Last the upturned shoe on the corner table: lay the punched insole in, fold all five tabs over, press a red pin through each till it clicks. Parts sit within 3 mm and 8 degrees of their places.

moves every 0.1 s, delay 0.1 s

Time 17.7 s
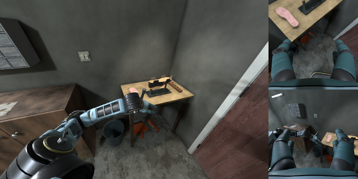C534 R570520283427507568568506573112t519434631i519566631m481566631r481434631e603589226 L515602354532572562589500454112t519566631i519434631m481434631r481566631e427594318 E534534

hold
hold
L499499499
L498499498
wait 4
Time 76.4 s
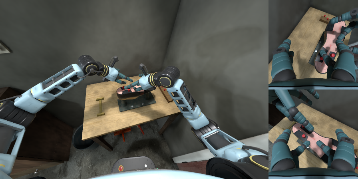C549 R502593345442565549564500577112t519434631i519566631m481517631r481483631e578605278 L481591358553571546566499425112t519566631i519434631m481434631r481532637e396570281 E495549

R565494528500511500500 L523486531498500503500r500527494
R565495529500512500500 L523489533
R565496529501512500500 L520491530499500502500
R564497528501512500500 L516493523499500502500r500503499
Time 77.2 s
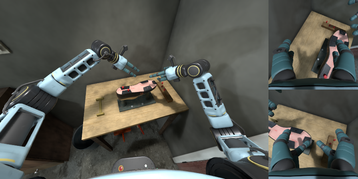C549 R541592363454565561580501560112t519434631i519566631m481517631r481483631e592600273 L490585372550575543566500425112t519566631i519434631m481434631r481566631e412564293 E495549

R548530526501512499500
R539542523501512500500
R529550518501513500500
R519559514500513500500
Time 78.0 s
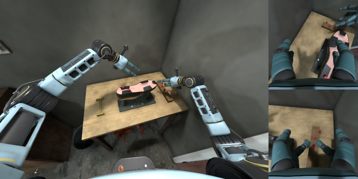C549 R561620376471565570592500538112t519434631i519566631m481517631r481483631e591605265 L491585373550575544566500425112t519566631i519434631m481434631r481566631e413564294 E495549

R499532501
R498518500500504500500
R498509499
hold
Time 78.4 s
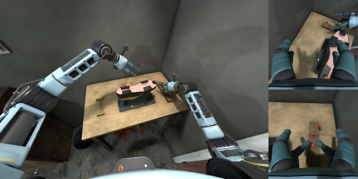C549 R562630377475564573595500532112t519434631i519566631m481517631r481483631e588608262 L491585373550575544566500425112t519566631i519434631m481434631r481566631e413564294 E495549

R499501499
hold
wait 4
R500498497
R500497496
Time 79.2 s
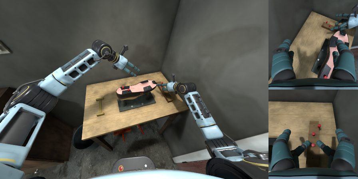C549 R561631377476564573595500531112t519434631i519566631m481517631r481483631e587609262 L491585373550575544566500425112t519566631i519434631m481434631r481566631e413564294 E495549

hold
R499498497
hold
hold
hold
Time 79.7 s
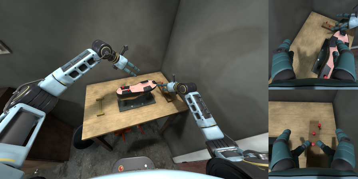C549 R561630376476564573595500531112t519434631i519566631m481517631r481483631e587609261 L491585373550575544566500425112t519566631i519434631m481434631r481566631e413564294 E495549

R500503499
R500507499
R500511499
R499513499
R499512499
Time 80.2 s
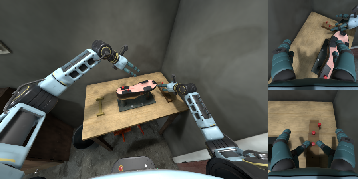C549 R561632376476564573595500531112t519434631i519566631m481517631r481483631e587609261 L491585373550575544566500425112t519566631i519434631m481434631r481566631e413564294 E495549

R499509499
hold
hold
hold
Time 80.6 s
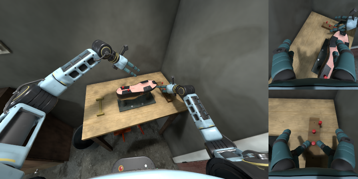C549 R561635376476564573595500531112t519434631i519566631m481517631r481483631e586610261 L491585373550575544566500425112t519566631i519434631m481434631r481566631e413564294 E495549

hold
Rm500497501r500503501
Rm500494499r500506499
Rm500494498r500506498
Rm500493498r500507498
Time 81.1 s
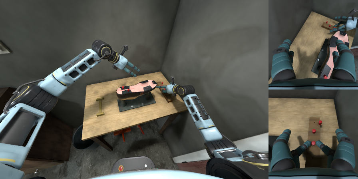C549 R561636376476564573595500531112t519434631i519566631m481514631r481487631e586610261 L491585373550575544566500425112t519566631i519434631m481434631r481566631e413564294 E495549

Rm500494498r500506498
Rm500494498r500506498
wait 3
R500495499
R499489499
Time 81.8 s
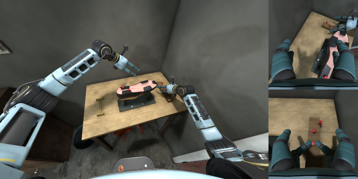C549 R561636376476564573595500531112t519434631i519566631m481513630r481488630e586610261 L491585373550575544566500425112t519566631i519434631m481434631r481566631e413564294 E495549

R499480498501499500500
R499471497501498500500e509493506
R498459496500496500500
R498449495500494500500
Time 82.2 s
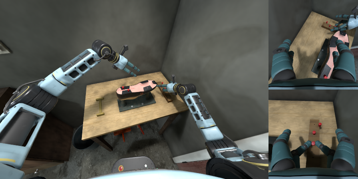C549 R561631376475564573595500532112t519434631i519566631m481513630r481488630e587609261 L491585373550575544566500425112t519566631i519434631m481434631r481566631e413564294 E495549

R497440493500491500500
R495434491500490500500
R488434490500489500500
R480437489500489500500
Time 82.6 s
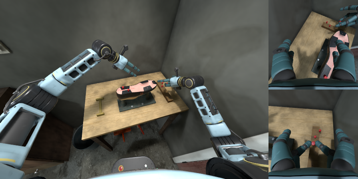C549 R560614374470564571592500539112t519434631i519566631m481512630r481488630e592605264 L491585373550575544566500425112t519566631i519434631m481434631r481566631e413564294 E495549

R468445488500489500500
R456454487500489500500
R445465486500488500500
R438475486500487500500
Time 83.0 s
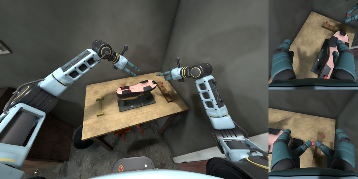C549 R552597371462564567587500549112t519434631i519566631m481512630r481488630e593600271 L491585373550575544566500425112t519566631i519434631m481434631r481566631e413564294 E495549

R434486484500485500500
R433494484500484500500
R436499484500483500500
R443502485500485501500
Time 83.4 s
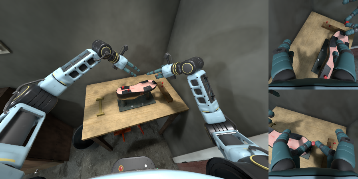C549 R533591367453565561579500561112t519434631i519566631m481512630r481488630e587600278 L491585373550575544566500425112t519566631i519434631m481434631r481566631e413564294 E495549

R456503488500488501500
R469502491500491501500
R482501495
hold
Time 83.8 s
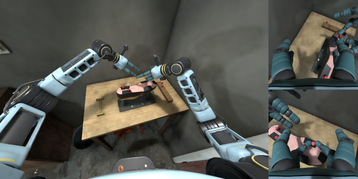C549 R517592363445564553570500572112t519434631i519566631m481512630r481488630e582600281 L491585373550575544566500425112t519566631i519434631m481434631r481566631e413564294 E495549

R496500498
hold
hold
R500499499
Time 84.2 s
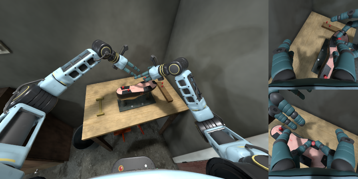C549 R515592362444564552568500573112t519434631i519566631m481512630r481488630e581600282 L491585373550575544566500425112t519566631i519434631m481434631r481566631e413564294 E495549

hold
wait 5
R500503499 L510501499
R500506499 L521502500
R500508499 L533504501
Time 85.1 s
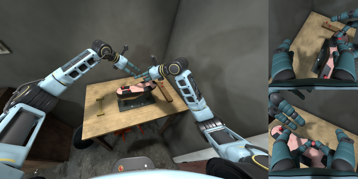C549 R515592363444564552568500573112t519434631i519566631m481512630r481488630e581601282 L491585373550575544566500425112t519566631i519434631m481434631r481566631e413564294 E495549

R500509499 L539506502
R500508498 L536509502
R500508498 L529512502
R500506498 L519514502
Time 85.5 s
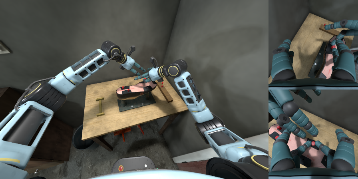C549 R515595363444564552568500573112t519434631i519566631m481512630r481488630e581602280 L502587374550575543566500425112t519566631i519434631m481434631r481566631e421563296 E495549

L511515503
L506513503
L503510502
hold
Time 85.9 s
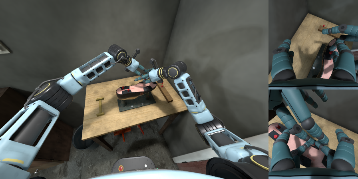C549 R515596362444564552568500573112t519434631i519566631m481512630r481488630e581602279 L507592375550575544566500425112t519566631i519434631m481434631r481566631e426565297 E495549

hold
L500500499
hold
hold
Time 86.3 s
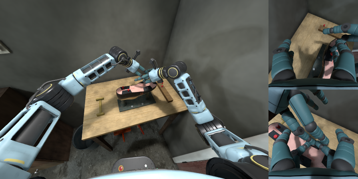C549 R515596362444564552568500573112t519434631i519566631m481512630r481488630e581602279 L507593375550575544566500425112t519566631i519434631m481434631r481566631e426565297 E495549

R499502499 L500502498
R499503499 L500505498
R499504499 L499507498
R500504499 L499507499
R500504499 L499508500
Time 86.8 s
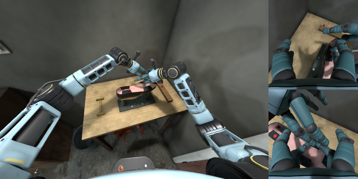C549 R515597362444564552568500573112t519434631i519566631m481512630r481488630e581602279 L507594375550575544566500425112t519566631i519434631m481434631r481566631e426566297 E495549

R500504500 L498510501
R500504500 L498512503
R499503500 L497512504
R499502499 L497513505r500497501
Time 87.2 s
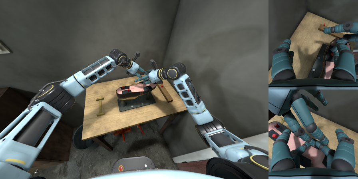C549 R515598363444564552568500573112t519434631i519566631m481512630r481488630e581603279 L507597376551575543566499425112t519566631i519434631m481434631r481569630e427567297 E495549

L497515505r500495502
R500502500 L497516506r500492504
R500503501 L497517506r500489505
L497517505r500485507
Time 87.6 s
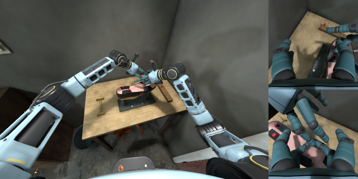C549 R515599363444564552568500573112t519434631i519566631m481512630r481488630e581603279 L506598378552574542566496425112t519566631i519434631m481434631r481577626e427568298 E495549

L498516504503499503500r500481508
L498515504r500477510
Lr500475510
Lr500472511
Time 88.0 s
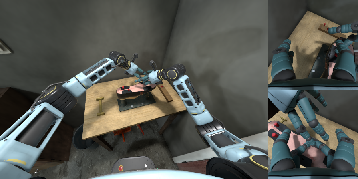C549 R515599363444564552568500573112t519434631i519566631m481512630r481487630e581603280 L506600379553574541566494425112t519566631i519434631m481434631r481578625e428568298 E495549

Lr500470511
Lr500468511
Lr500466511
Rm500503500r500497500 L499511502r500465510
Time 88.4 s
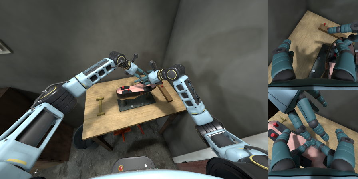C549 R515599363444564552568500573112t519434631i519566631m481513630r481488630e581603279 L506600378553574541566494425112t519566631i519434631m481434631r481575627e428568298 E495549

Rr500497499 Lr500464510
Lr500463510
Rm500503500r500496500 Lr500462510
Rm500501500r500498501 Lr500461509
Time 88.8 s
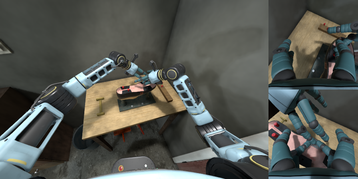C549 R515599363444564552568500573112t519434631i519566631m481516631r481485630e581603280 L506600378553574541566494425112t519566631i519434631m481434631r481572628e428568298 E495549

Lr500461509
Lr500460509
Lr500459509
Lr500458508
Lr500458508
Lr500457508
Lr500456508
hold
Lr500455507
Lr500455507
Lr500454507
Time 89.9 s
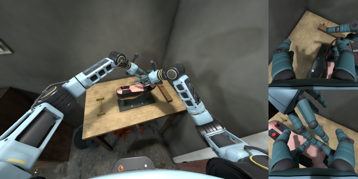C549 R515599363444564552568500573112t519434631i519566631m481517631r481483631e581603280 L506599378554574540566493425112t519566631i519434631m481434631r481569630e428568299 E495549

hold
R499502503 Lr500453506
R499503505
R498503505 Lr500453506
R498503505 Lr500453506
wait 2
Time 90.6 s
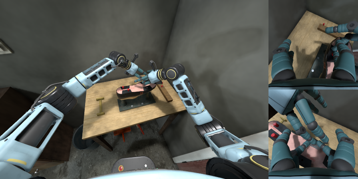C549 R515599364444564552568500573112t519434631i519566631m481517631r481483631e580603281 L507599378554574540565493425112t519566631i519434631m481434631r481568630e428568299 E495549

hold
R503499500 L497508505r500453506
R506496497 L498502502
R512491496500501500500 L498493498
R519486497500503500500 L497483494
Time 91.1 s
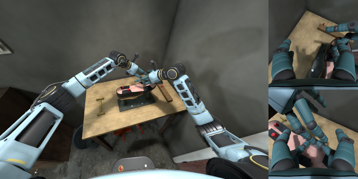C549 R516599363444564552568500573112t519434631i519566631m481517631r481483631e581603280 L507598377553575540566494425112t519566631i519434631m481434631r481565632e428568298 E495549

R528482504500506500500 L491476489
R536481511500510500500 L484471483r500463502
R545483519501513500500e517489501 L478472473r500503499
R553487524501516500500 L474476466r500532496
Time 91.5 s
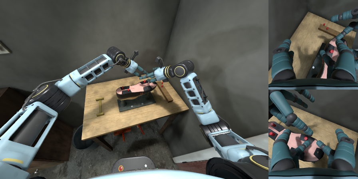C549 R525594364447564556573500568112t519434631i519566631m481517631r481483631e584601277 L504592372550575544567499425112t519566631i519434631m481434631r481526637e423566296 E495549

R559496528501517500500 L473481464r500537495
R562505530501517500500 L474487466r500527495
R558518529500515500500 L479491474t499503499r500514496
R553529526501513500500 L485494482
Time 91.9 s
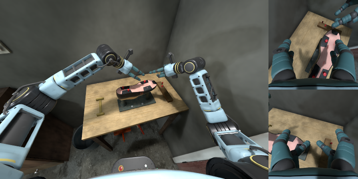C549 R543592373457563564583500556112t518433631i519566631m481517631r481483631e589599277 L496586363550574545567500426112t519565631i519434631m481434631r481562633e412565293 E495549

R543541523501511499500 L491496488
R533550520501511499500
R521560518501511499500
R511565517500511500500
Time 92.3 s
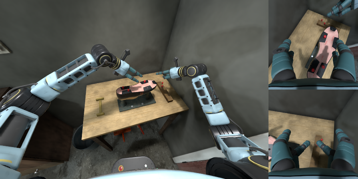C549 R556604380465563569589500545112t519433631i519566631m481517631r481483631e591600274 L494585359550574544567500425112t519566631i519434631m481434631r481565631e407564291 E495549

R504565515501511500500
R501560512500510500500
R499546509
R499533506500505499500
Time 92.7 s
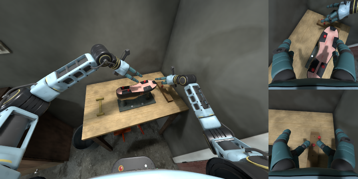C549 R559623385473563573594500535112t519433631i519566631m481517631r481483631e587605271 L494585359550575544567500425112t519566631i519434631m481434631r481565631e407564291 E495549

R499519503
R499510501
R499504499501501500500
hold
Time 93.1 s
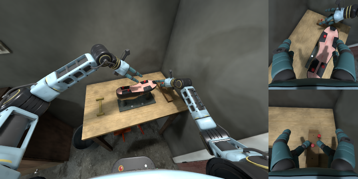C549 R559630387475563574595500532112t519433631i519566631m481517631r481483631e584606271 L494585359550575544566500425112t519566631i519434631m481434631r481565631e407564291 E495549

hold
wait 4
R499498498
R500497496
hold
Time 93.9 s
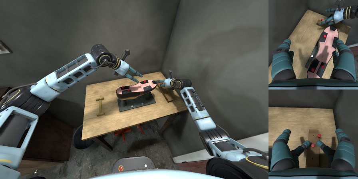C549 R559630387475562574595500532112t519433631i519566631m481517631r481483631e584607271 L494585359550575544566500425112t519566631i519434631m481434631r481565631e407564291 E495549

hold
hold
hold
R499503499
R499508498
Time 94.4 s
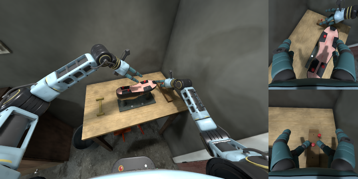C549 R559630386475562574595500532112t519433631i519566631m481517631r481483631e584607270 L494585359550575544566500425112t519566631i519434631m481434631r481565631e407564291 E495549

R499512498499500500500
R499514498
R499512498
R499509499
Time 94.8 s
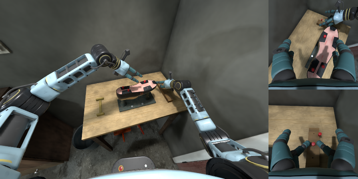C549 R559633386475563574595500532112t519433631i519566631m481517631r481483631e583607270 L494585359550575544566500425112t519566631i519434631m481434631r481565631e407564291 E495549

hold
hold
R500500499
hold
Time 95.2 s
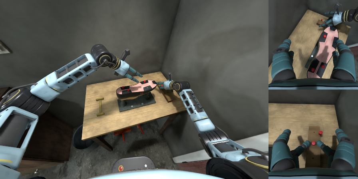C549 R559635386475563574595500532112t519433631i519566631m481517631r481483631e583608269 L494585359550575544566500425112t519566631i519434631m481434631r481565631e407564291 E495549

hold
Rm500495499r500506498
hold
Rm500495499
Rm500495499r500505499
Rm500494498
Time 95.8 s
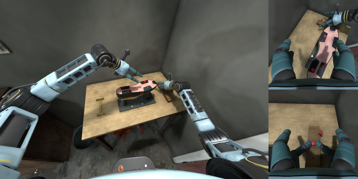C549 R559635386475563574595500532112t519433631i519566631m481514630r481487629e583608269 L494585359550575544566500425112t519566631i519434631m481434631r481565631e407564291 E495549

hold
hold
hold
hold
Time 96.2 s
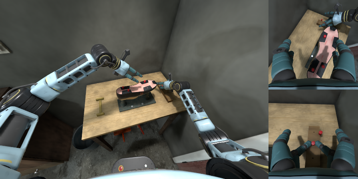C549 R559635386475563574595500532112t519433631i519566631m481512630r481487630e583608269 L494585359550575544566500425112t519566631i519434631m481434631r481565631e407564291 E495549

R499494499
R499488498
R499478497500499500500
R499469495500498500500
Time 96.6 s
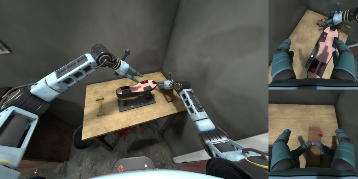C549 R559634386475563574595500532112t519433631i519566631m481512630r481487630e583607269 L494585359550575544566500425112t519566631i519434631m481434631r481565631e407564291 E495549

R499457492500496500500e514490505
R499447489500493500500
R499437485500491500500
R497432482500489500500
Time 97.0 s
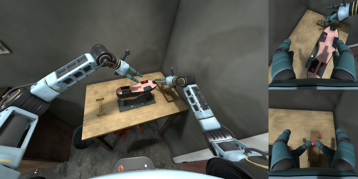C549 R558621383472563572593500536112t519433631i519566631m481512630r481487630e587605270 L494585359550575544566500425112t519566631i519434631m481434631r481565631e407564291 E495549

R490433477500489500500
R483438472500489500500
R472447466500489500500
R462456461500489500500
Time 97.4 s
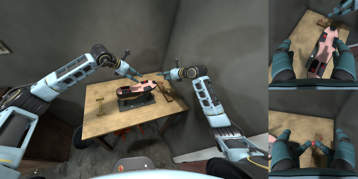C549 R555601377464563569589500546112t519433631i519566631m481512630r481487630e592601272 L494585359550575544566500425112t519566631i519434631m481434631r481565631e407564291 E495549

R453468457500488500500
R447478456500487500500
R442488456500485500500
R440495457500484500500
